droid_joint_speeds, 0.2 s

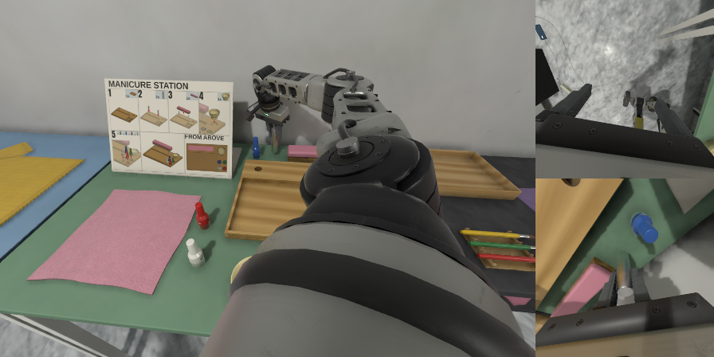R joints 60 81 -64 54 -106 81 -102, 337 -722 863, -6 -25 -97, 97 -26 0, 23. L joints 107 57 -97 91 99 -97 33, 470 323 997, 0 0 -100, 0 -100 0, 110. Torso joints 363. Base. Head -66 40. Camera 75 -78 1245, 32 -70 -65, -91 -41 0

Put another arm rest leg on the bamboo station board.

[0.09, 0.33, 0.10, 0.89, -0.01, 0.40, 0.51, 1.00, 0.00, 0.00, 0.00, 0.00, 0.00, 0.00, 0.00, 0.00, 0.000, 0.000, 0.000, 0.00, 0.00, 0.00]
